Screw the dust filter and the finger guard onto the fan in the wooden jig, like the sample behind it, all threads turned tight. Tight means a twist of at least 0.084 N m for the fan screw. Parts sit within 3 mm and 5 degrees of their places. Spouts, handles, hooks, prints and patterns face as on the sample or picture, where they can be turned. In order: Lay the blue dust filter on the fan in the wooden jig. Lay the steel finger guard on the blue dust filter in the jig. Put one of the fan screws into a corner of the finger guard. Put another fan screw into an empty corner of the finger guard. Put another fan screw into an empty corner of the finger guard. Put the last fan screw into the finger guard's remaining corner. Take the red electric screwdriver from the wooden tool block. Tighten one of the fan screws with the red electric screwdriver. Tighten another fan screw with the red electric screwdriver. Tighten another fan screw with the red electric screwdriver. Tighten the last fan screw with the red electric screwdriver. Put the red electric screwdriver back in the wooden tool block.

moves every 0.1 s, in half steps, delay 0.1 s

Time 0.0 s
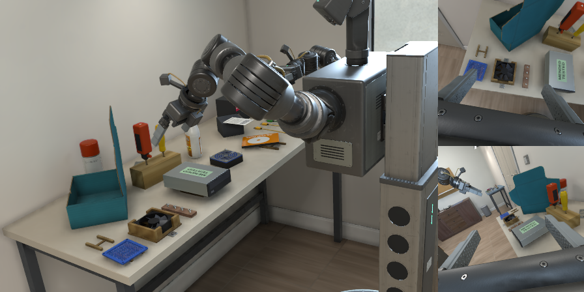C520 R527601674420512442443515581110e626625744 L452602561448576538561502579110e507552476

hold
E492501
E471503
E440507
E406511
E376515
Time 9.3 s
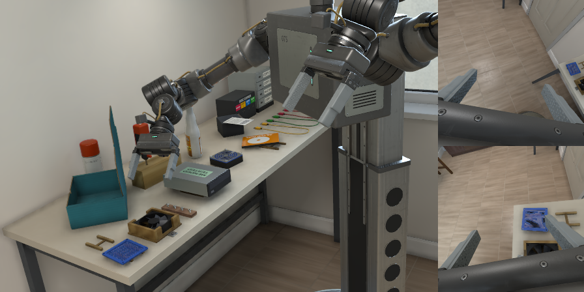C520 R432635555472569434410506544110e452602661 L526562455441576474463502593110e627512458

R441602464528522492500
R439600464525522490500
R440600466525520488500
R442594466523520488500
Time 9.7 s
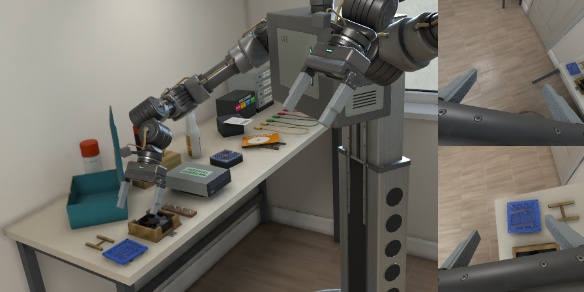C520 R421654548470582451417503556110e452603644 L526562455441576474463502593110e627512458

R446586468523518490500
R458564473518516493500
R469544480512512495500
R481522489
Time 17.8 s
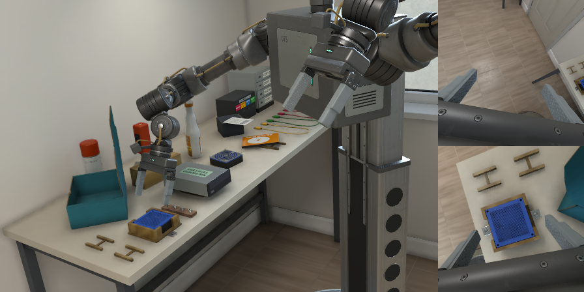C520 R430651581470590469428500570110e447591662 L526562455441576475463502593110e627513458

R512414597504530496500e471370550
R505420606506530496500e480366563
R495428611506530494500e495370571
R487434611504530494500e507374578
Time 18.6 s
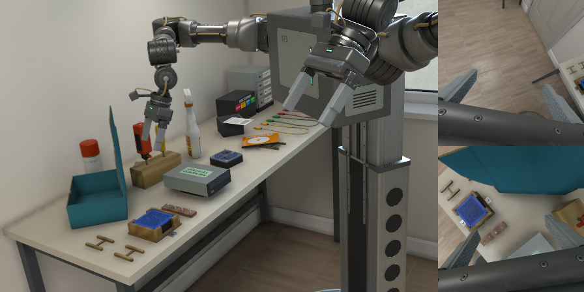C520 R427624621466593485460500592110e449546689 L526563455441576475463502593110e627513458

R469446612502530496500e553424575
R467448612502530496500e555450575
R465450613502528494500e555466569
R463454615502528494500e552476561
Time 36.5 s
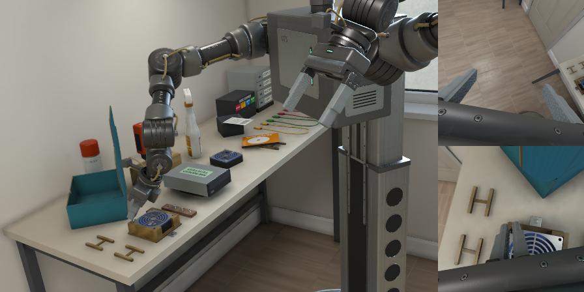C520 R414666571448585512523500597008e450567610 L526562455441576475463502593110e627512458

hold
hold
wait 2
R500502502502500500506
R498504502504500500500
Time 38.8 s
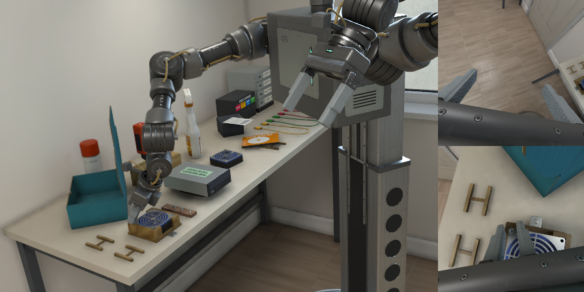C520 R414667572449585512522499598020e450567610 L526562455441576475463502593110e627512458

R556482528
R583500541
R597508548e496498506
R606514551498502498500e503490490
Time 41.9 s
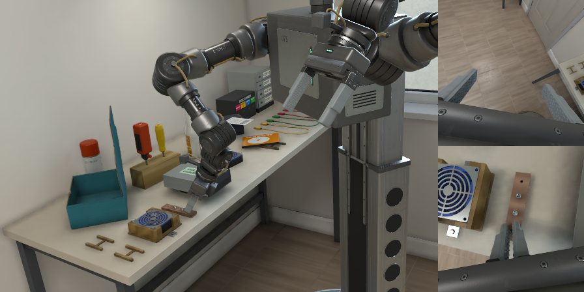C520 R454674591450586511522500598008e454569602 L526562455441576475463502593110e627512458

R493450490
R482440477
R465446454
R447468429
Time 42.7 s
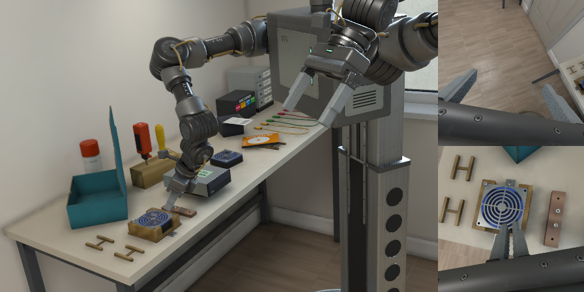C520 R438662570450586512522499597008e455558599 L526562455441576474463502593110e627512458

R454512437e513536483
R465520454e511538487
R478518473e509532489
R491512487e504520498
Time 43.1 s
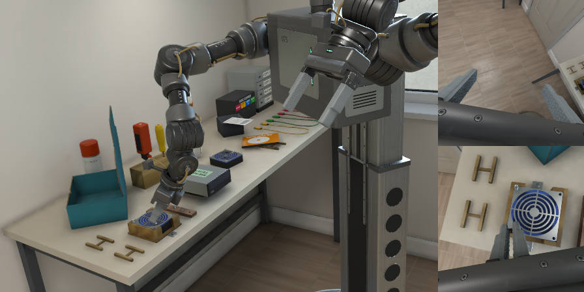C520 R431665560450586512522500597008e457564596 L526562455441576475463502593110e627513458

hold
hold
hold
R500502502502500500506
R500504502
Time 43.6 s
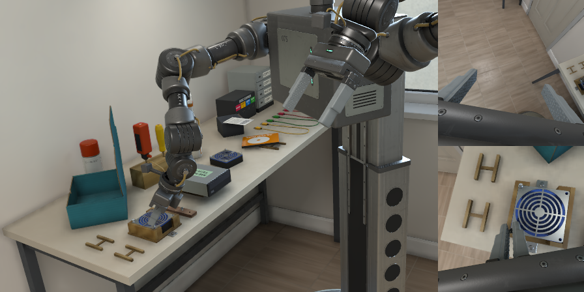C520 R431666560450586511522500598008e458566596 L526562455441576475463502593110e627513458

R500506502
R500506502
R500508500
R500508500
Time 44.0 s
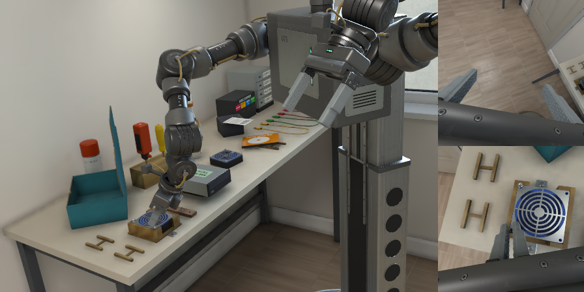C520 R431667560450586512522499598008e458567596 L526562455441576475463502593110e627513458

R500508500
R500510500500500500500e500516502
R500512500e498518506
hold
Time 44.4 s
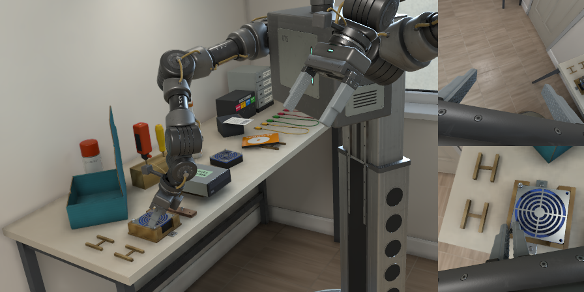C520 R431667560449585512522499598008e458568596 L526562455441576475463502593110e627513458

hold
hold
R500508502
R502504502
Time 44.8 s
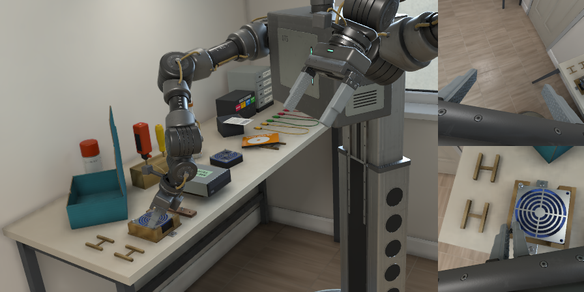C520 R431667560449585512522499598008e458568596 L526562455441576475463502593110e627513458

R502502502
R500500502
R500498502
R500496502
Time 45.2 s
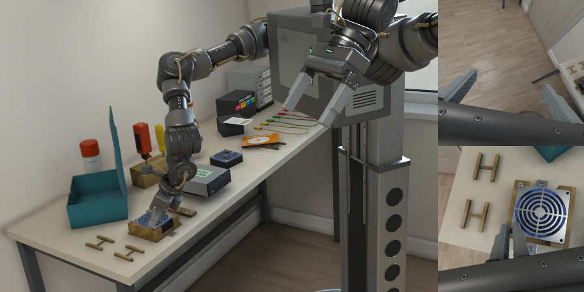C520 R431667560450586512522499598008e458568596 L526562455441576475463502593110e627513458

R500494500
R500492500498500500500
hold
hold
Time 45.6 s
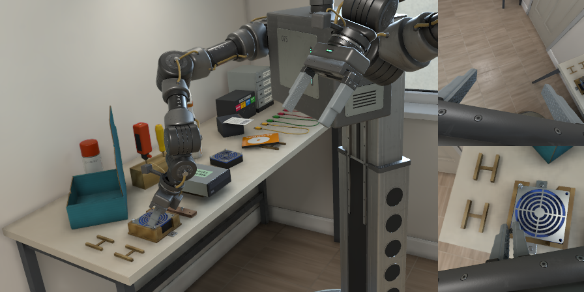C520 R431666560450586512522500598008e457567597 L526562455441576475463502593110e627513458

hold
hold
R500502502498500502500
R500504502494500502500
R500506502
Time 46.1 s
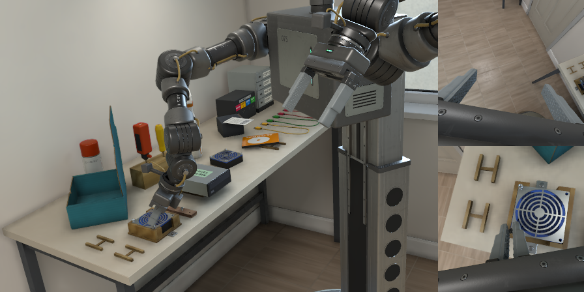C520 R431666560449585510522502597008e457567598 L526562455441576475463502593110e627513458

R500506500
R502508500
R502508500
R500508500
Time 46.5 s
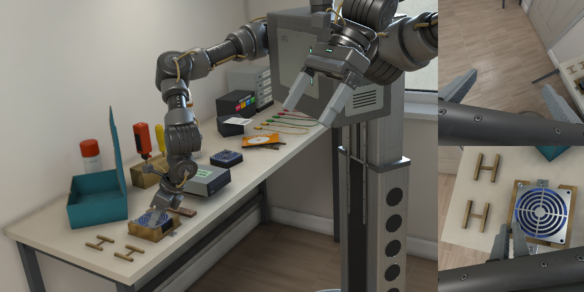C520 R431667560449585509522503597008e457568598 L526562455441576475463502593110e627513458

R500510500500500500500
hold
hold
hold
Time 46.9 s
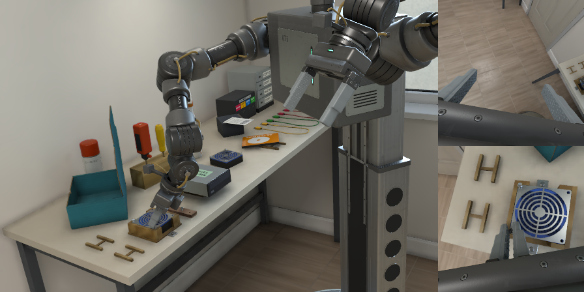C520 R431667560448585509522503597008e457568598 L526562455441576475463502593110e627513458

R500508500
R502504500
R502502500
R502500500
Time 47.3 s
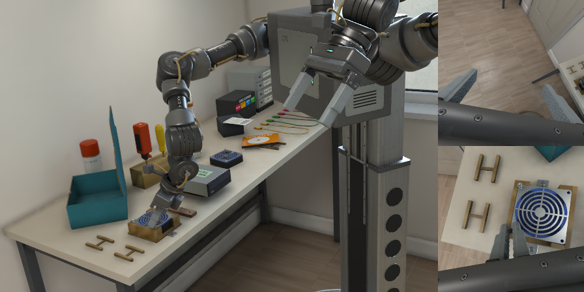C520 R431667560448585509522503597008e457568598 L526562455441576475463502593110e627513458

R502498500
R500496500
R500492502504500498500
R500492502506500498500
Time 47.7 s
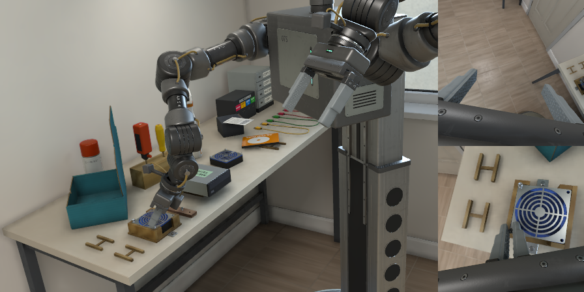C520 R431666560449585510522502597008e457567598 L526562455441576475463502593110e627513458

hold
hold
hold
R500502500496500502500
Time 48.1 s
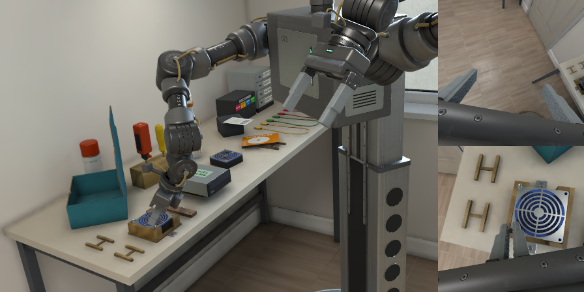C520 R431666560450586511522500598008e457567597 L526562455441576475463502593110e627513458

R500504500492500505500
R500506500
R500506500
R500506500
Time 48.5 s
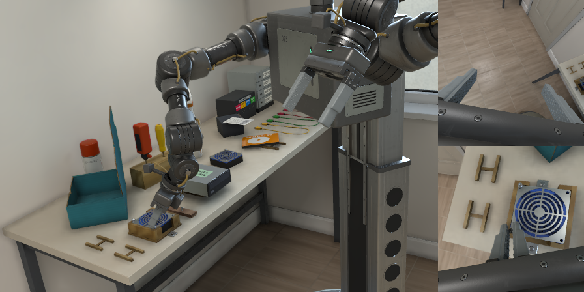C520 R431667560448585508522504597008e456568598 L526562455441576475463502593110e627513458

R500508500
R500508500
R500510500
hold
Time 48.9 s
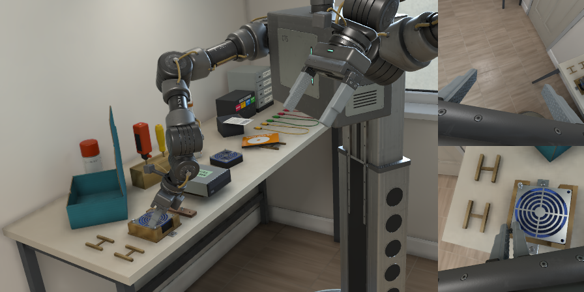C520 R431667560447584509522504597008e457568598 L526562455441576475463502593110e627513458

hold
R500508500
R500504502
R500502502
R500498502
hold
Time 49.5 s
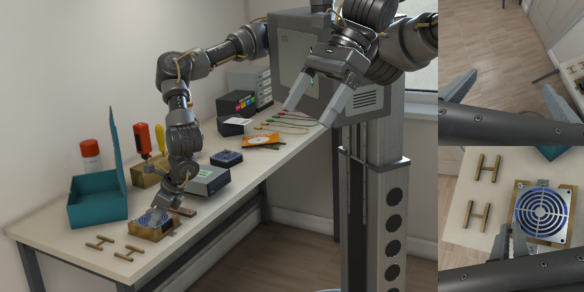C520 R431667560448585508522504597008e456568598 L526562455441576475463502593110e627513458

R500496500
R502494500504500498500
R502492500508500495500
hold
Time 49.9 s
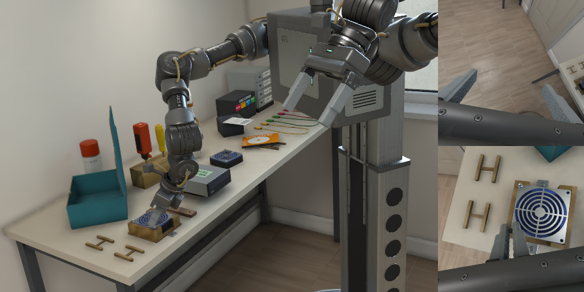C520 R431666560449585510522502597008e457567598 L526562455441576475463502593110e627513458

hold
R500498502
hold
hold
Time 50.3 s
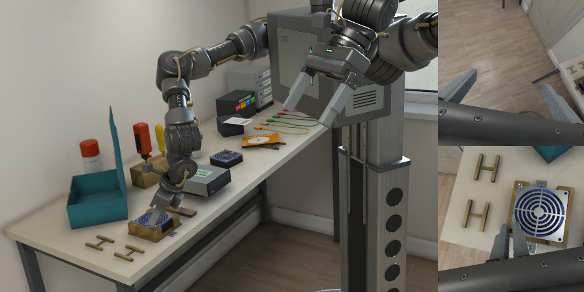C520 R431666560449586511522500598008e457567597 L526562455441576475463502593110e627513458

hold
R500504500498500502500
R500506500496500504500
R500506500
R498506500498500502500
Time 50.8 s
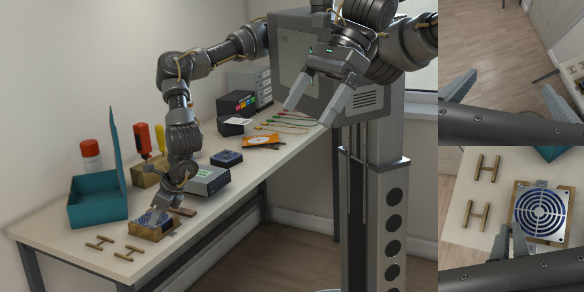C520 R431666560448585510522502598008e457568597 L526562455441576475463502593110e627513458

R498508500
R500510500
R500510500
R500512500
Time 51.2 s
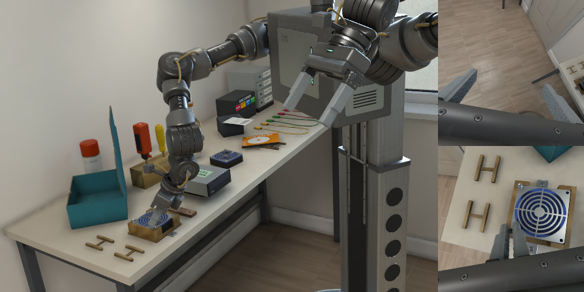C520 R431667560447584510522502597008e457568597 L526562455441576475463502593110e627513458

hold
hold
hold
R500510500
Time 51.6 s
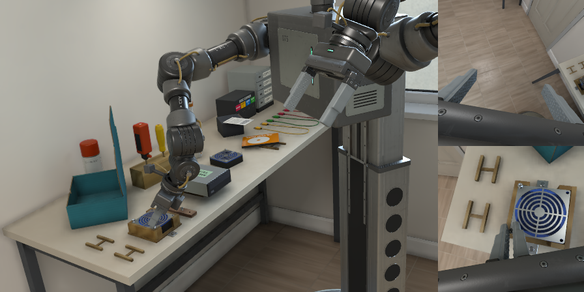C520 R431667560447584510522502597008e457568597 L526562455441576475463502593110e627513458

R500506500
R500504500
R500502500
R500500500
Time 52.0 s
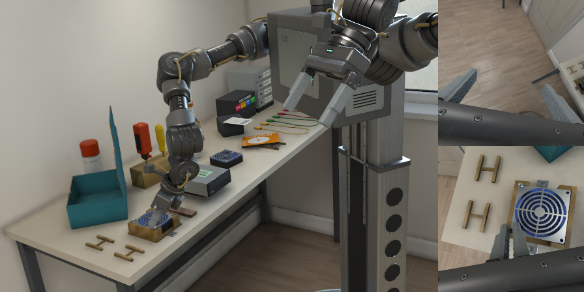C520 R431667560447585510522502597008e457568597 L526562455441576475463502593110e627513458

R500498500
R500498500494500502500
R498498500488500503500
R498500500488500503500
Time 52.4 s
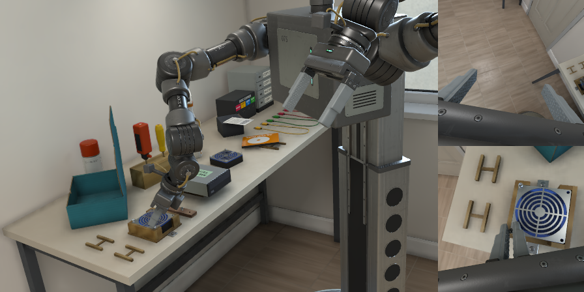C520 R431667560447584507522506597008e456568599 L526562455441576475463502593110e627513458

hold
R500500500
hold
hold
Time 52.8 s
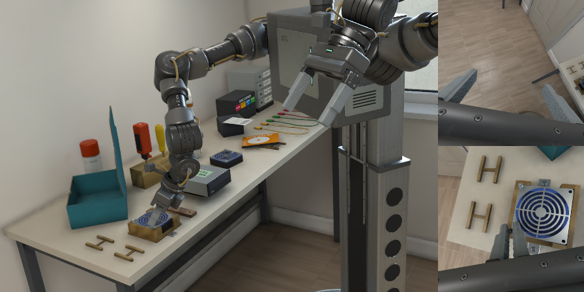C520 R431667560446584505522509597008e455568600 L526562455441576475463502593110e627513458

hold
hold
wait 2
R500502500
R502506500
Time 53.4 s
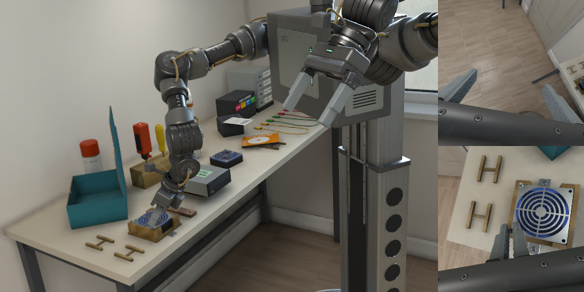C520 R431667560446584505522509597008e455568600 L526562455441576475463502593110e627513458

R502508500
R500508502
R500506502
R500504500
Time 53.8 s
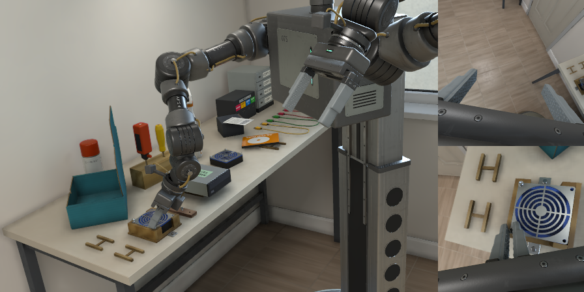C520 R431668560446584505522508597008e455569600 L526562455441576475463502593110e627513458

R500502500
hold
hold
R500500500500500500512
hold
